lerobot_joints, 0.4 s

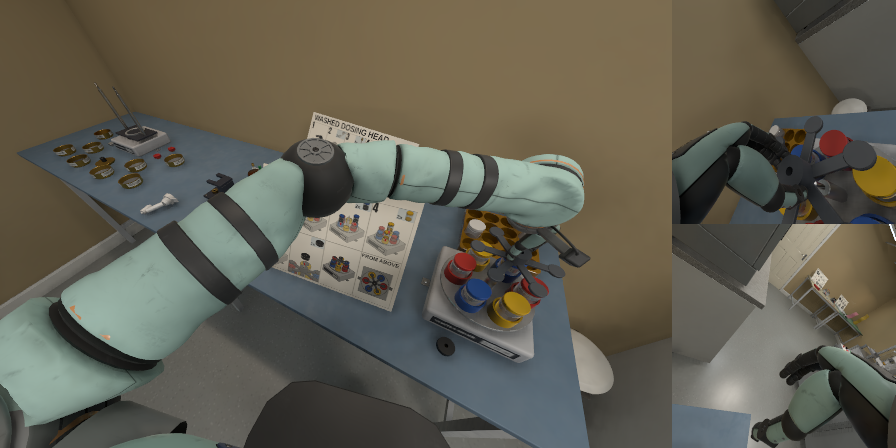R joints 152 82 -140 107 -127 152 -79, 352 -399 374, 0 0 -100, -70 -71 0, 58, tips 13 4 105, 17 74 106, 4 75 106. L joints 108 1 -82 61 96 -61 56, 454 -263 223, 0 0 -100, -64 77 0, 28, tips 13 -18 104, 18 -59 106, 3 -57 105. Torso joints 278. Base. Head 13 42. Camera 121 16 587, 66 18 -73, 23 -97 -2
{"right_j1.pos": 152.1, "right_j2.pos": 81.8, "right_j3.pos": -140.4, "right_j4.pos": 106.9, "right_j5.pos": -126.6, "right_j6.pos": 152.1, "right_j7.pos": -78.5, "right_grip.pos": 72, "right_thumb_x.pos": 13.2, "right_thumb_y.pos": 4.2, "right_thumb_z.pos": 104.7, "right_index_x.pos": 17.3, "right_index_y.pos": 74.5, "right_index_z.pos": 105.7, "right_middle_x.pos": 3.6, "right_middle_y.pos": 74.6, "right_middle_z.pos": 105.6, "left_j1.pos": 108.5, "left_j2.pos": 0.9, "left_j3.pos": -81.9, "left_j4.pos": 61.3, "left_j5.pos": 96.0, "left_j6.pos": -61.2, "left_j7.pos": 56.1, "left_grip.pos": 34, "left_thumb_x.pos": 12.6, "left_thumb_y.pos": -17.7, "left_thumb_z.pos": 104.5, "left_index_x.pos": 17.8, "left_index_y.pos": -59.0, "left_index_z.pos": 105.5, "left_middle_x.pos": 3.1, "left_middle_y.pos": -57.0, "left_middle_z.pos": 104.9, "t1.pos": 278.5, "forward.pos": 0.0, "left.pos": 0.0, "turn_left.pos": 0.0, "pan.pos": 13.5, "tilt.pos": 41.7}

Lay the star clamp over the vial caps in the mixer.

{"right_j1.pos": 152.1, "right_j2.pos": 81.8, "right_j3.pos": -140.3, "right_j4.pos": 106.9, "right_j5.pos": -126.6, "right_j6.pos": 152.1, "right_j7.pos": -78.5, "right_grip.pos": 72, "right_thumb_x.pos": 13.2, "right_thumb_y.pos": 4.0, "right_thumb_z.pos": 104.7, "right_index_x.pos": 17.3, "right_index_y.pos": 74.4, "right_index_z.pos": 105.7, "right_middle_x.pos": 3.6, "right_middle_y.pos": 74.8, "right_middle_z.pos": 105.6, "left_j1.pos": 108.1, "left_j2.pos": 1.0, "left_j3.pos": -82.1, "left_j4.pos": 61.5, "left_j5.pos": 95.6, "left_j6.pos": -60.9, "left_j7.pos": 56.2, "left_grip.pos": 16, "left_thumb_x.pos": 14.6, "left_thumb_y.pos": -38.3, "left_thumb_z.pos": 99.3, "left_index_x.pos": 17.7, "left_index_y.pos": -44.1, "left_index_z.pos": 101.5, "left_middle_x.pos": 3.4, "left_middle_y.pos": -51.2, "left_middle_z.pos": 103.1, "t1.pos": 278.5, "forward.pos": 0.0, "left.pos": 0.0, "turn_left.pos": 0.0, "pan.pos": 13.5, "tilt.pos": 41.7}
